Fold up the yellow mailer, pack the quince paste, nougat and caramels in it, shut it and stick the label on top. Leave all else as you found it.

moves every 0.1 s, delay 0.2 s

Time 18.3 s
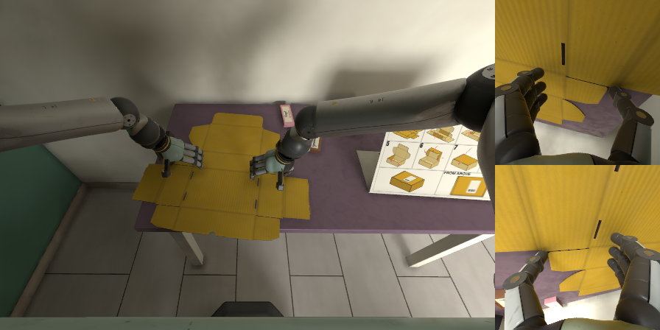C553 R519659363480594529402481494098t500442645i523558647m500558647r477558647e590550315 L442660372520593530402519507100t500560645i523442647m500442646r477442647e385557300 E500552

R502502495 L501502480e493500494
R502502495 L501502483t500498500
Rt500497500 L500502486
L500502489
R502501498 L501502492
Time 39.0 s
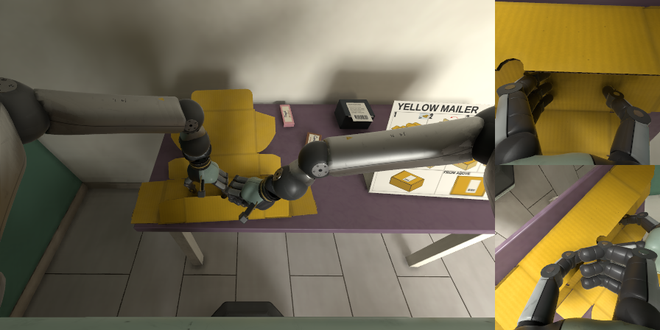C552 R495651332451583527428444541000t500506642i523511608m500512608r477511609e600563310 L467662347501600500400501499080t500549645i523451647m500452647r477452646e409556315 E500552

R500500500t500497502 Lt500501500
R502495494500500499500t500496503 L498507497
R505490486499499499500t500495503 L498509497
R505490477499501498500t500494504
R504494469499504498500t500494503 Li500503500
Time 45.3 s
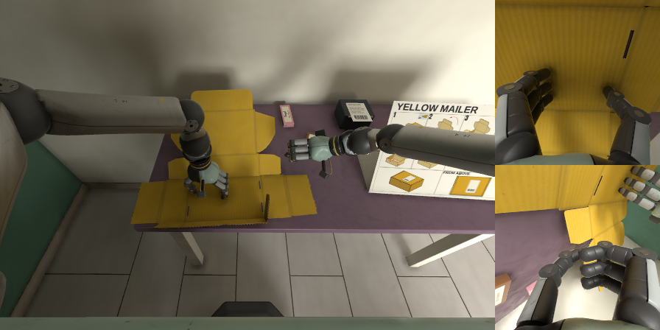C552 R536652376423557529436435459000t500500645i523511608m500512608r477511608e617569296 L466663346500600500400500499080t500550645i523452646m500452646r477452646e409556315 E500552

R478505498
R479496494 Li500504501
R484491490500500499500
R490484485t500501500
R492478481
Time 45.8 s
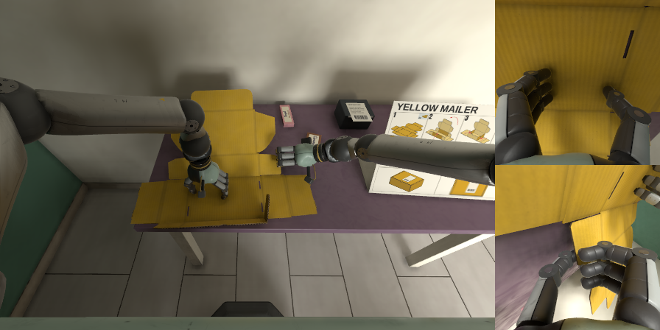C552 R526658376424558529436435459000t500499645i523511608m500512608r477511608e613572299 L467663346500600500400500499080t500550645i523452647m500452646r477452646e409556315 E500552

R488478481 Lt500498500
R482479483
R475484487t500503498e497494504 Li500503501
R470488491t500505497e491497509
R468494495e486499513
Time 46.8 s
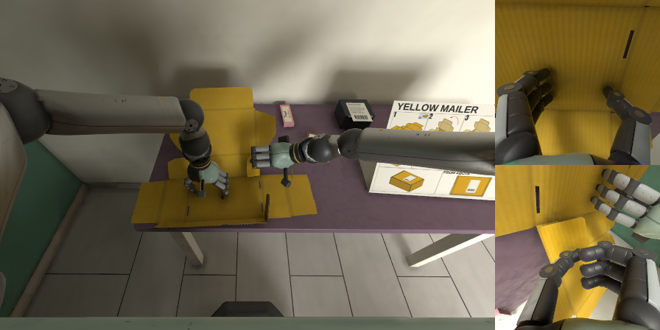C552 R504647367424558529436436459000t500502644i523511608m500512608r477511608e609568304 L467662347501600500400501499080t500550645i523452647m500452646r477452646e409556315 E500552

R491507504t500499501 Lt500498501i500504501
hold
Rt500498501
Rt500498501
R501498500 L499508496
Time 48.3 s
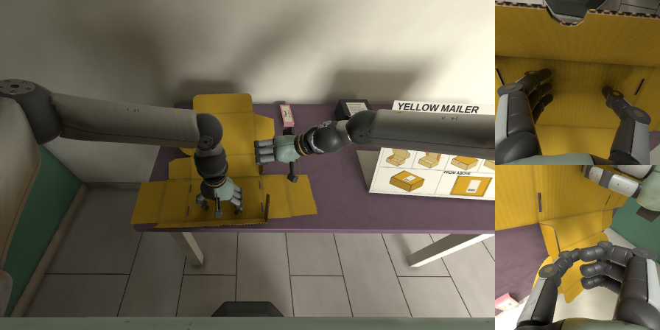C553 R510636361432568527427441465000t500499645i523511608m500512608r477511608e615556299 L479661330501600500400501494079t500549645i523453647m500452646r477452646e413558316 E500552

R501496481494503488500 L501500477
R502496481494503488500 L501500478i500499500
R502495481494503488500 L500500478
R501495482494503488500 L500500478
R501496481493503488500 L501500478
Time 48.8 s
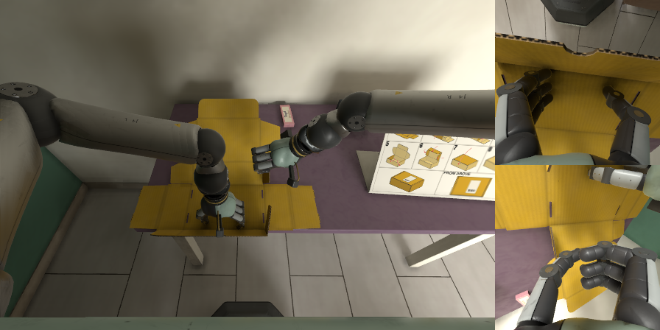C553 R512634350451585521413456476000t500500645i523511608m500512608r477511608e610545304 L480662317501600500400501494080t500550645i523452646m500452646r477452646e413560316 E500552

R502496482494503488500 L499500480
R502495482494503488500 L491500488
R501495481494503488500 L480500497
R500496482494502488500 L471499502i500501500e472493490
R501496482494503488500e471485510 L464499503
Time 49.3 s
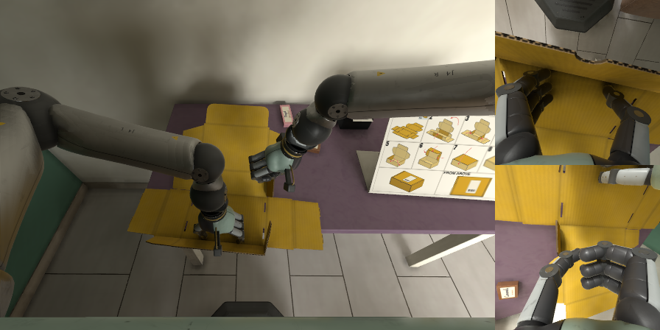C553 R514632340472595513405474486000t500500645i523511608m500512608r477511608e598537310 L478662309501600500400501494080t500550645i523451646m500452646r477452646e409561315 E500552

R501495482494503488500 L462499503
R502495482494503488500 L463499503
R502497485495502490500 L469500502
R501497489496502493500 L478499502
R501499494 L490499501
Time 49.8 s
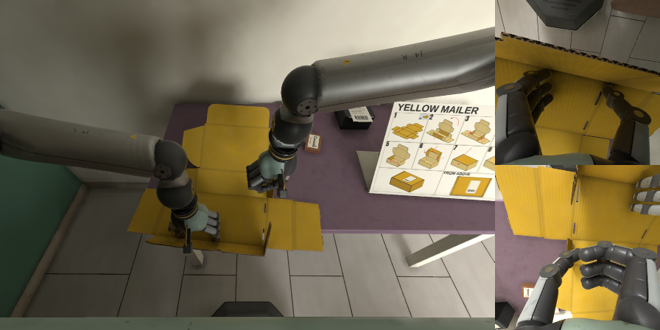C552 R515631331492600504401492492000t500500645i523511608m500512608r477511608e587531313 L461662310501600500400501494080t500550645i523452646m500452646r477452646e395558307 E500552

R502500497499500499500
hold
L501499499
hold
hold
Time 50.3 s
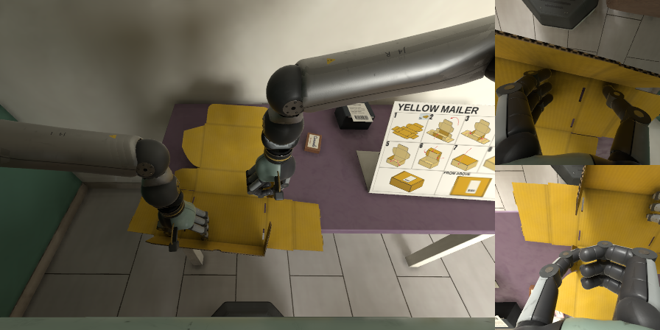C553 R516630328499600500400499494000t500500645i523511608m500512608r477511608e583530314 L455662311501600500400501494080t500550645i523452646m500452646r477452646e389557303 E500552

R500499499
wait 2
Rt500496502i500501504m500500504r500501504
Rt500478507i500509521m500509521r500509521
Rt500454507i500533537m500533537r500533537
Rt500438501i500550534m500550534r500550534
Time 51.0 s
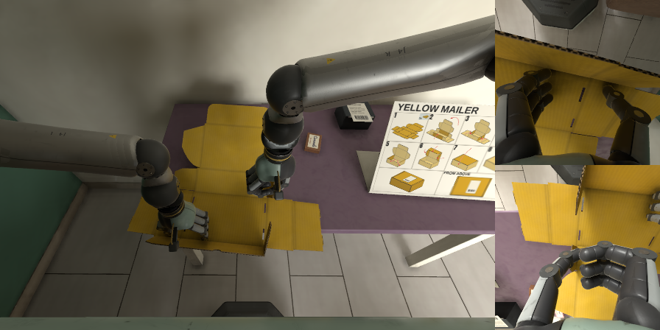C553 R516630328499600500400499494000t500500645i523511609m500512609r477511609e583530314 L455662311501600500400501494080t500550645i523452646m500452646r477452646e389557303 E500552

Rt500443496i500553518m500553518r500553518
Rt500460493
Rt500476493
Ri500506499m500506499r500505499
hold
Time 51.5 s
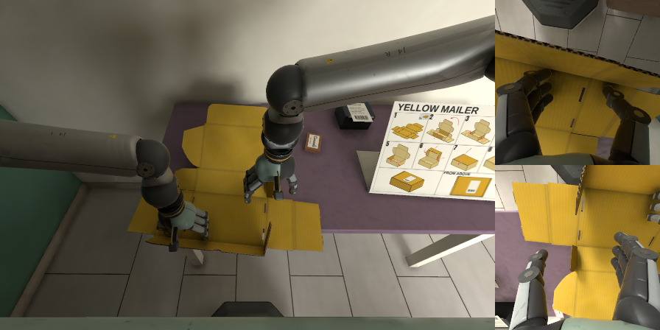C553 R516630328499600500400499494121t500432648i523570647m500570647r477571648e583530314 L455662311501600500400501494080t500550645i523452646m500452646r477452646e389557304 E500552

R499499498t500501499i500497500m500496500r500497500
R495499498500501500500t500506499i500492500m500492500r500493500
R492500497t500509500i500489500m500489500r500490500
R489500497500502500500t500510499i500489499m500489499r500490499
R487500497t500509499i500490499m500489499r500490499
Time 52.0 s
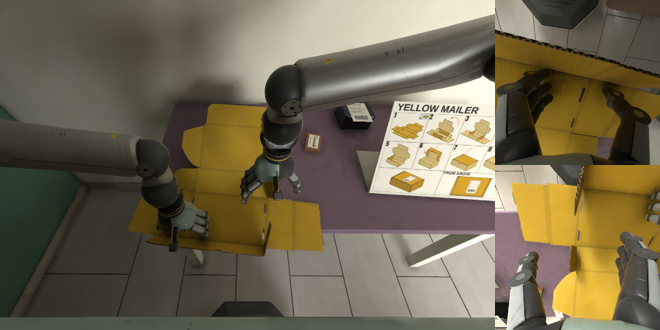C553 R514630327499600500400499495121t500429646i523568647m500567647r477569647e581530315 L455662311501600500400501494080t500550645i523452646m500452646r477452646e389557304 E500552

R487500497500502500500t500508500i500490500m500489500r500490500
R487500497t500507500i500489500m500489500r500490500
R487500497501502500500t500506500i500489500m500489500r500489500
R487500497501502500500t500507500i500495500m500495500r500489500
R487500497500502500500t500508499i500495500m500495500r500496500
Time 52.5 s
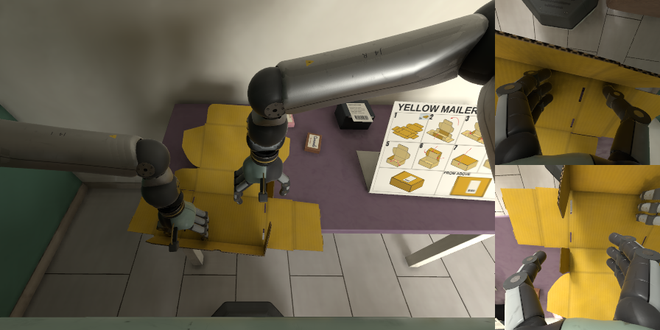C553 R507630326499600500400499498092t500441645i523552647m500551647r477553647e574531317 L455662311501600500400501494080t500550645i523452646m500452646r477452646e389557303 E500552

R488501497500502500500t500509499i500496500r500496500e487500502 L497500502500502500500
R489503498500502501500t500504500i500499500m500499500r500499500e487500501 L491500506500505500500
R488506498t500505501i500495500m500495500r500494500e488505502 L484499510500509500500
R488510497500502500500t500499500i500499500m500499500r500499500 L477499513500511500500
R489515497t500503500r500499500 L470499512500509500500
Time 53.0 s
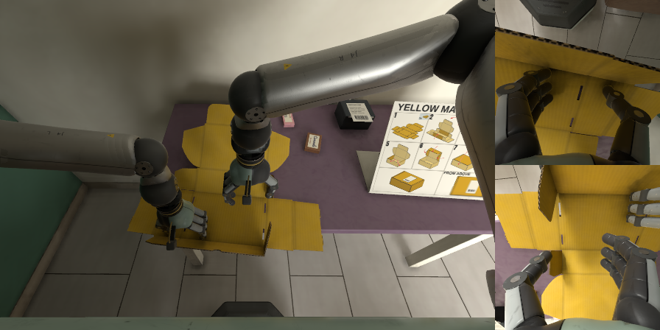C553 R500631326499600500400499502078t500450645i523545647m500545646r477545647e567532318 L452662313501600500400501499080t500550645i523452646m500452646r477452646e386556301 E500552

R493521498t500504500i500498500m500499500r500499500 L464499506
R496525498t500514499i500493500m500494500r500494500 L461499503501501500500e476495474
R498526499t500502500i500501500m500501500r500501500 L460499502
R498525499i500502500m500502500r500502500 L464499500
R499526499t500496500 L470499496
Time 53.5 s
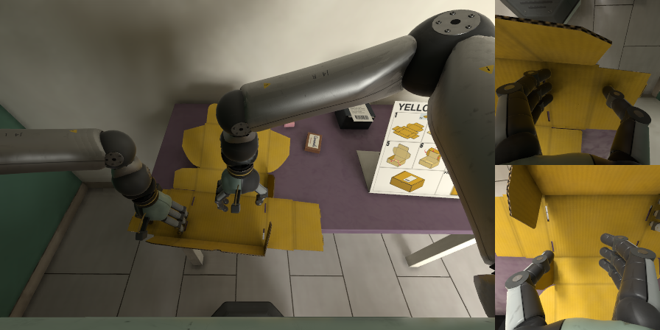C553 R495643325499600500400499503067t500457645i523541647m500541646r477541647e562540320 L433662318501600500401501510080t500550645i523452646m500452646r477452646e373554288 E500552

R499525499 L479499493
R499522499 L490499489
R500519499 L497499486
R500516499 L499499484
R501509499e497505500 L499499487
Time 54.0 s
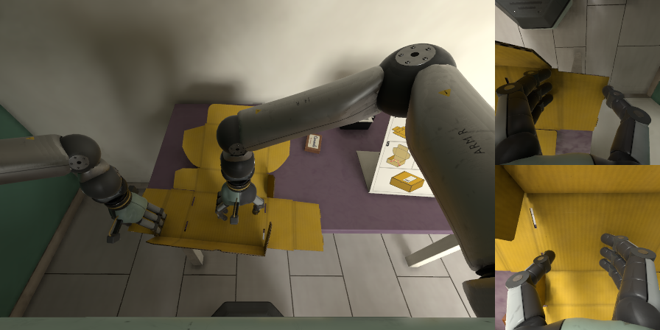C552 R494655325499600500400499503072t500455645i523544647m500544646r477544647e559548321 L421662315502600500400502510080t500550645i523452646m500452646r477452646e367554279 E500552

R501504498e497500500
hold
hold
hold
hold
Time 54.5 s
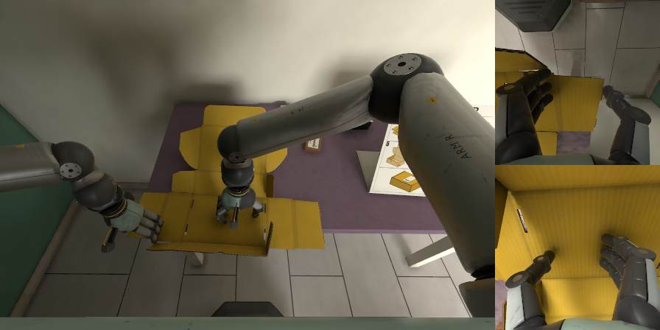C552 R494660325499600500400499503072t500454645i523544647m500544646r477544647e558551321 L420662311501600500400501510080t500550645i523452646m500452646r477452646e365555276 E500552

hold
R502498499
hold
hold
hold
R501503500500501500500 L495487501
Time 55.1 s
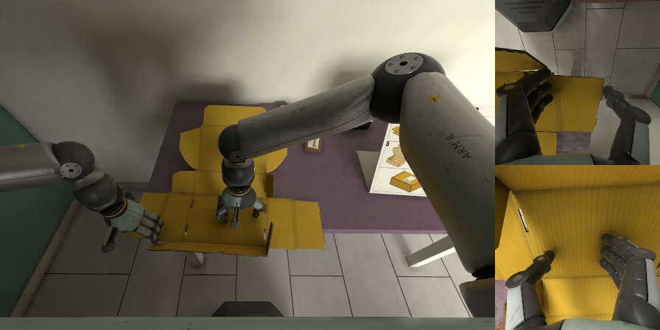C552 R494660325499600500400499503072t500454645i523544647m500544646r477544647e558550321 L420662311501600500400501510080t500550645i523452646m500452646r477452646e365555276 E500552

R501506501 L490475503500500498500t500502500i500498500m500498500r500498500
R501506500500501500500 L492472500499500492500
R501505500501502500500 L497477495498500485500
R501506500 L501483492498500482500
L504489491499499481500
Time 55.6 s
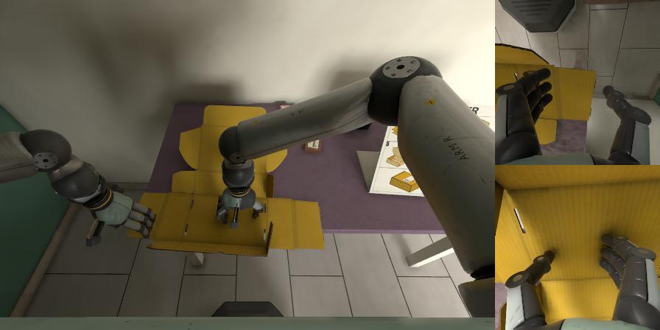C552 R494662326499600500400499505072t500454645i523544646m500544646r477543646e558552321 L417651311513599499401513510083t500551645i523451646m500451646r477450646e360553264 E500552

L505493490499499481500
Rt500501500r500502500 L506493490498500481500
L506493490498500481500
L506493490498499481500
Ri500502501m500501501 L506494489498499480500
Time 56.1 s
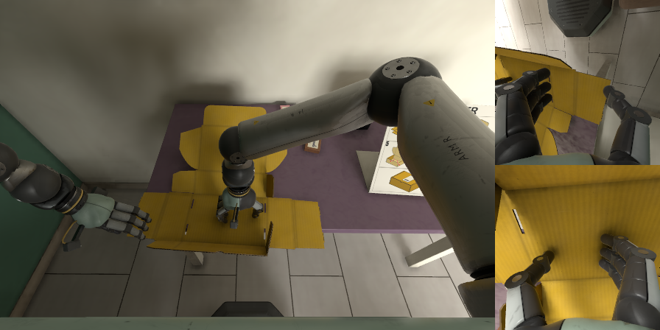C552 R494662326499600500400499505072t500454645i523543646m500543646r477543646e558552322 L421647306547588497412548508083t500551645i523450646m500450646r477450646e355555247 E500552

Rr500503501 L506494489498500481500
Rt500502501 L506494490499499481500
Rm500502501 L507495489499499480500
L507497488498500481500
Ri500502500 L509500487498500482500
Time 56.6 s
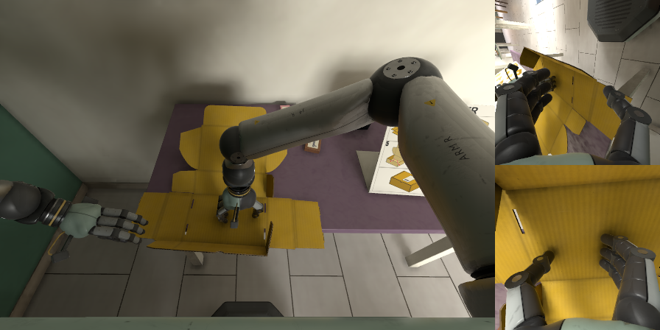C552 R494662326498600500400498506072t500454645i523543647m500544647r477544647e558552322 L424643300576564496436577505083t500551645i523450646m500450646r477450646e354557238 E500552

L515511485499499487500
Rt500502500r500503500 L521520483499499492500
Ri500503500 L525515488
Rm500502500 L525505495500500499500
L523499501
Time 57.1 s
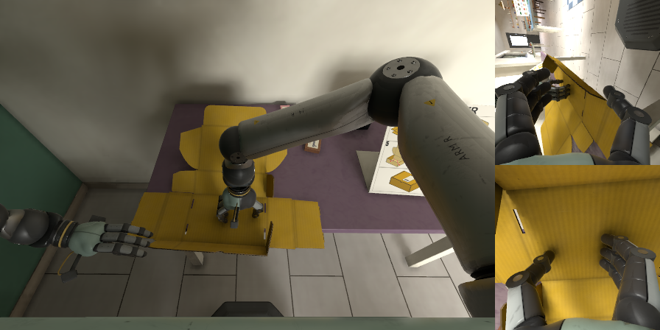C552 R494662326499600500400499506072t500454645i523544647m500544647r477544647e558552322 L434649293588547495453588502083t500551645i523450646m500450646r477450646e355558241 E500552

L518496506
L509490515
L501485523
L502484526
Ri500501501 L508484525
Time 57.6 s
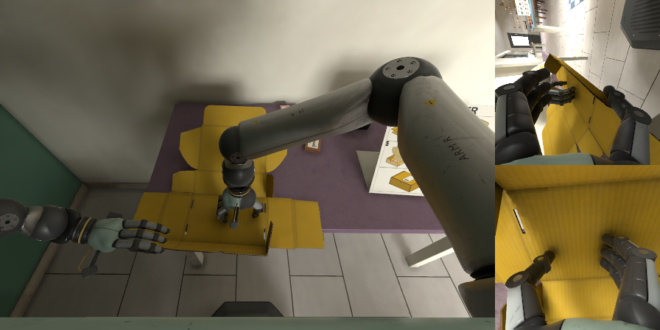C552 R494662326499600500400499506072t500454645i523545646m500544646r477545646e558552322 L441645299588547495453588503083t500551645i523450646m500450646r477450646e355559246 E500552

L515485523
Rr500502501 L522487518
L527490511
Rr500501501 L530493504
Ri500501500 L531497498t500498500
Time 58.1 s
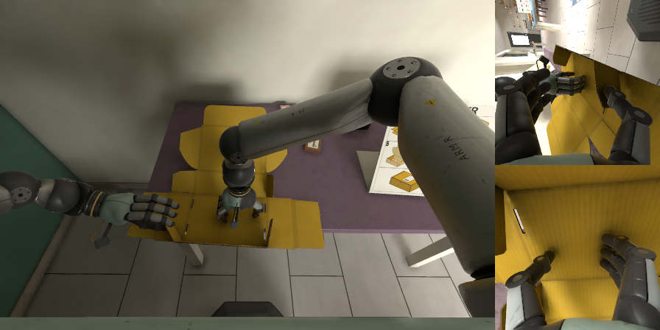C552 R494662326498600500400498506073t500454645i523544647m500544647r477544647e558552322 L449638310588547494453588503085t500553645i523450646m500450646r477450646e357559254 E500552

L530501493
L526504489
Rm500500501r500501500 L523506485t500498500
L518508484
Rm500500501 L513508486
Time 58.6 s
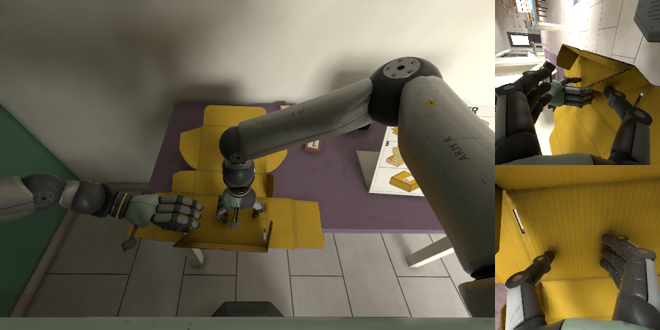C552 R494662326498600501400498506073t500454645i523544647m500545647r477544647e558552322 L464639306588547494453588503084t500552645i523450646m500450646r477450646e359561260 E500552

Rm500499500 L507504491
Rt500502499 L502501497
hold
hold
hold
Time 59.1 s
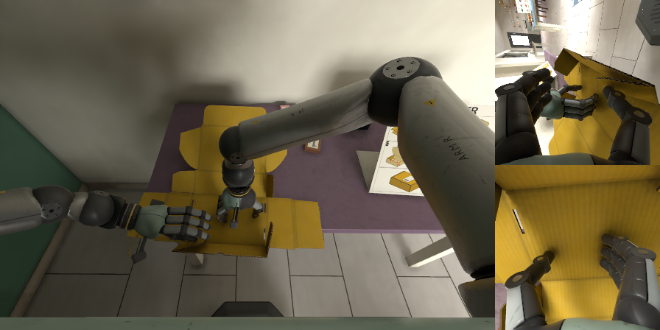C552 R494662326498600500400498506073t500454644i523544646m500544647r477544646e558552322 L468642302588547495453588503083t500551645i523450646m500450646r477450646e359563261 E500552

R502505500t500503500
L501500500t500501500
Rt500503501
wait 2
L493490504
L484480509t500502500
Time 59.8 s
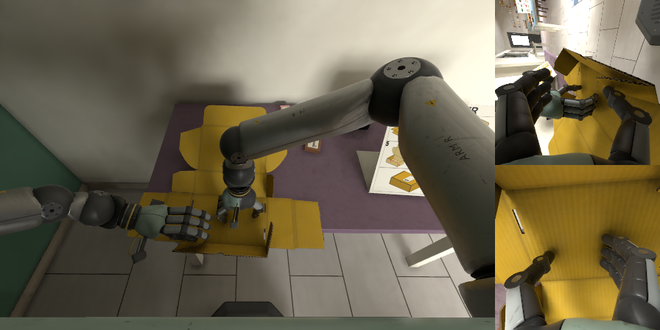C552 R494662326498600500400498506073t500454645i523544646m500545647r477544646e558552322 L468642302588547495453588503083t500551645i523450646m500450646r477450646e359563261 E500552

Rt500502501 L475474517503500500500
L470475524506500500500
L468485533510500499500t500501500
L469498538514500499500t500499500
Rm500498500 L470505541517500499500
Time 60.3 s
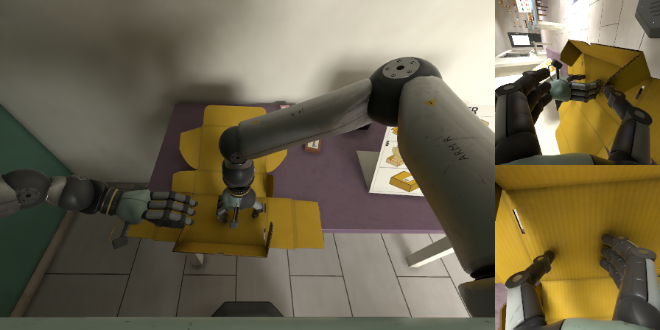C552 R494662326499600500400499506073t500455645i523544646m500545647r477544646e558552322 L455631311588547498453588508084t500552645i523450646m500450646r477450646e357558253 E500552

L470507541518500499500e502500512
L471508540517500499500
L472510541517500499500
Rt500502500 L477518539514499499500
L483526538511499500500
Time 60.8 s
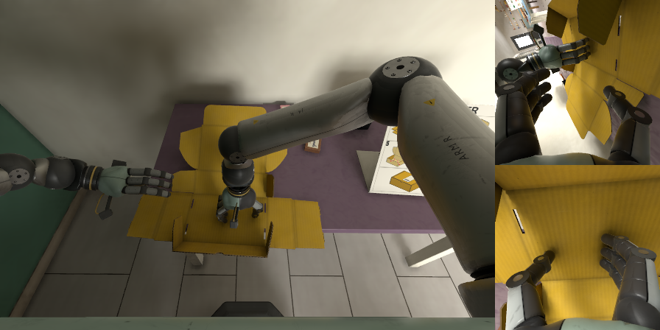C552 R494661326499600500400499506072t500455645i523544646m500544646r477544646e558552322 L440633332589544511455583533084t500552645i523450646m500450646r477450646e358558258 E500552

Rm500498501 L491535533507499500500
Ri500501501 L500539527
L508530516
R502506500500500500500 L514515507
L517505501
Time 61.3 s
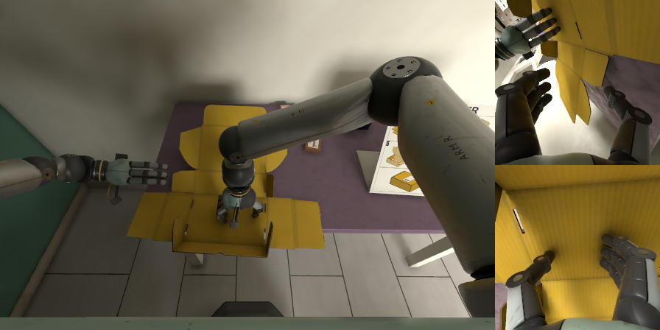C552 R494661326499600500400499506072t500455645i523544647m500544647r477544646e558552321 L432649351590540518456577547084t500552645i523450646m500450646r477450646e365567273 E500552

Rt500502500m500498500 L517501499
Ri500501500 L517500498
L516498498
L512490493e498493500
L506482489
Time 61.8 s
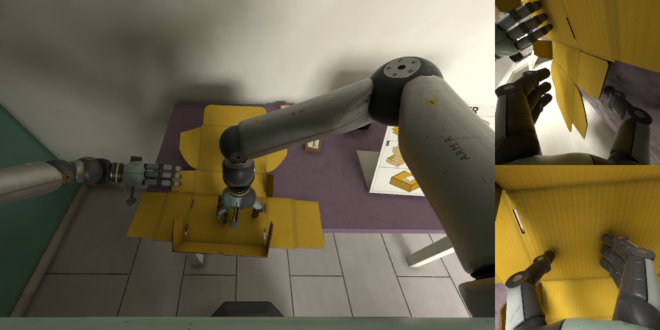C552 R494661326498600500400498506072t500454645i523544647m500544647r477545647e558552321 L441653353590540518456577547084t500551645i523450646m500450646r477450646e368571277 E500552

L505477485
L508476483
Rm500497500 L514477484
Rr500500501 L520480486
L525484490t500499500
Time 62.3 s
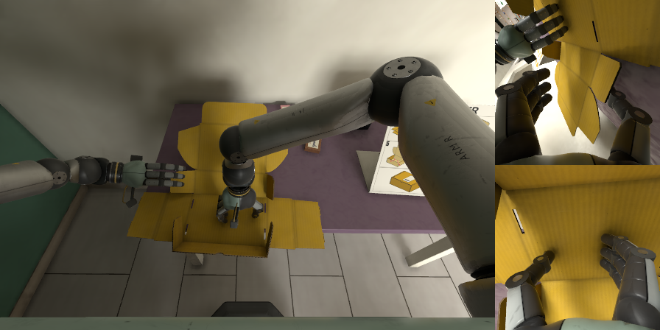C552 R494662326498600500400498506072t500454645i523544647m500544647r477544647e558552321 L445643346589541519455576547084t500552645i523450646m500450646r477450646e363564269 E500552

L528490494
Rm500498500 L531496497
Ri500502500m500499500 L531502500
L528507503
L524510506
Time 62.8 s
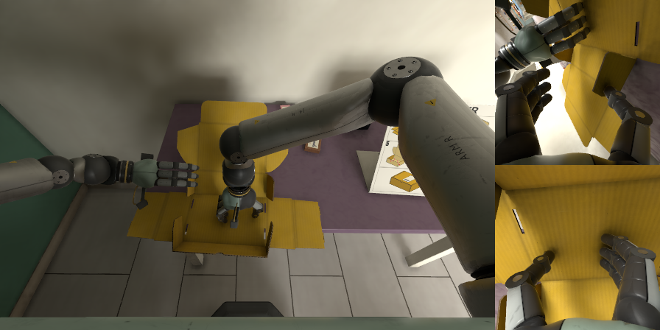C552 R494662326498600500400498506071t500454645i523544647m500543647r477544647e558552322 L459638343589541519455576547085t500552645i523450646m500450646r477450646e364565272 E500552

Rm500500501r500499500 L519512507
Rm500501500 L515511507t500499500
L508507503
Ri500501500 Le503499505
hold
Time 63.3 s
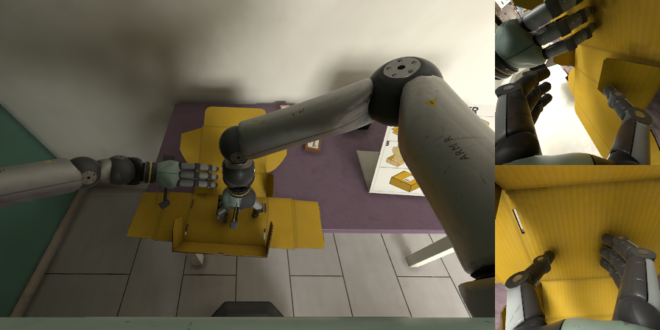C552 R494662326498600500400498506071t500454645i523544647m500543647r477545647e558552321 L470644346590541518456576547084t500552645i523450646m500450646r477450646e368569279 E500552

Rm500501500
hold
Rm500502500 L499499499t500500501
L491491497
Rr500498500 L482481493
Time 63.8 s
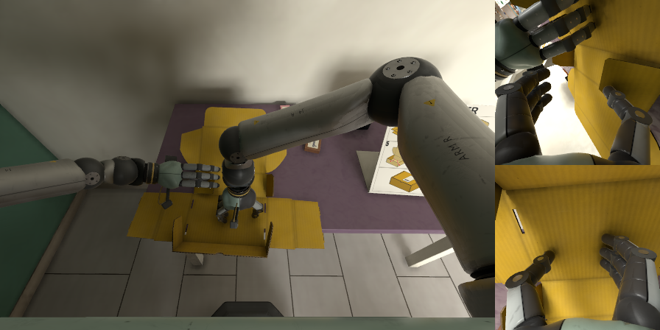C552 R494662326498600500400498506071t500454645i523544646m500543646r477545646e558552321 L469644346589541519456576547083t500551645i523450646m500450646r477450646e368568279 E500552

L471473489499500500500
L464472485497499500500
Ri500500501m500503500 L458480481493498499500t500500499
L455491477489497498500
Rm500503501 L453497475486496498500
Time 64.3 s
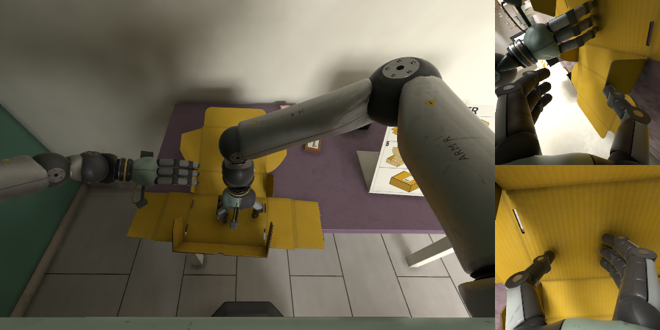C552 R494662326499600500400499506071t500454645i523545646m500543646r477545646e558552322 L453632339589541518455579542083t500551646i523450646m500450646r477450646e360561264 E500552

Rr500497501 L454500474485495499500
Rm500500501 L454502474485495499500
L454502474485495498500
L454502475485495498500
Ri500500499 L454505475486495499500
